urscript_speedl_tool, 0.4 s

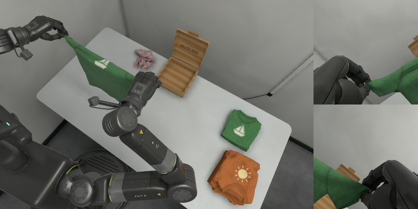R -41 595 342, 19 87 46, 34 -50 80, 0, tips 15 45 122, 21 58 125, 4 56 124, -12 53 122, -28 55 109. L -385 596 569, 31 87 39, -55 50 -67, 0, tips 14 -50 120, 22 -59 126, 5 -54 124, -13 -52 122, -28 -54 110. Base. Camera 1072, -1 91 41, 100 1 0

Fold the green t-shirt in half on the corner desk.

speedl(in_tool([-0.188, 0.085, 0.093, 0.00, 0.04, -0.05]), a=5) # right
rq_move(255) # right
set_thumb([0.000, 0.000, 0.000]) # right
set_index([0.000, 0.000, 0.000]) # right
set_middle([0.000, 0.000, 0.000]) # right
set_ring([0.000, 0.000, 0.000]) # right
set_little([0.000, 0.000, 0.000]) # right
speedl(in_tool([0.147, -0.132, 0.120, -0.01, 0.06, 0.09]), a=5) # left
rq_move(255) # left
set_thumb([0.000, 0.000, 0.000]) # left
set_index([0.000, 0.000, 0.000]) # left
set_middle([0.000, 0.000, 0.000]) # left
set_ring([0.000, 0.000, 0.000]) # left
set_little([0.000, 0.000, 0.000]) # left
set_base([0.000, 0.000, 0.000])
